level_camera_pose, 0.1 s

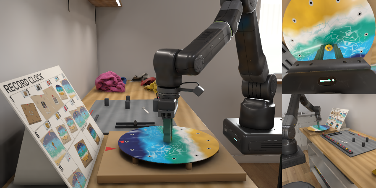R 81 280 769, 0 100 0, -22 0 -97, 33. Base. Camera 344, 0 19 98, 100 0 0
R520570442500600500478500403033 B500500500

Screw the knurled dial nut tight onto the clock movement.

R520570443500600500479500402017
